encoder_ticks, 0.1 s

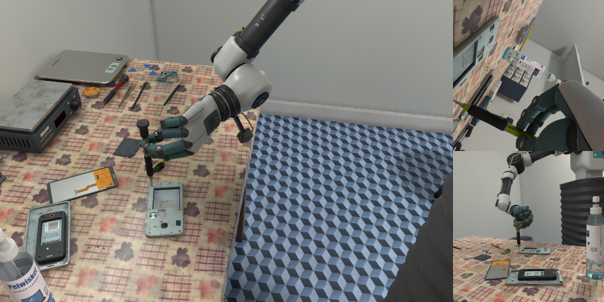R joints -49 69 72 -131 -50 122, 295 -571 120, 81 -55 -21, 56 83 1, 4, tips 15 37 124, 24 56 125, 6 57 125, -10 37 58, -21 40 53. Torso joints 401. Camera 508 -36 577, -45 -62 -65, -82 58 1
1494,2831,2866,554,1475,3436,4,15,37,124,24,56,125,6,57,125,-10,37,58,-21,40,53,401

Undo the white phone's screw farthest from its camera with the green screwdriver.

1535,2834,2803,391,1423,3561,0,18,64,112,21,44,120,5,42,117,-10,37,58,-21,41,53,401
